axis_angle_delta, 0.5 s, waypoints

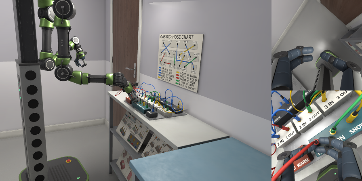R 533 -344 898, 55 -18 -82, -58 -78 -22, 0, tips 0 -9 128, 12 12 132, -12 3 128. L 358 341 1058, 11 33 -94, 48 -84 -24, 16, tips 0 17 130, 12 -16 131, -12 -16 130. Base. Camera -287 -1556 1334, 54 81 -24, 84 -55 3

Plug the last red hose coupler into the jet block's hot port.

right position: 0.2 0.0 -0.1; rotation: 0.73 0.63 0.27 0.1; thumb: 0.0 0.8 -0.5; index: 0.0 -1.1 -0.6; middle: 0.0 -0.3 -0.2
left position: 0.0 0.0 0.0; gripper: 1.6; thumb: 0.0 0.0 0.0; index: 0.0 0.1 0.0; middle: 0.0 0.1 0.0
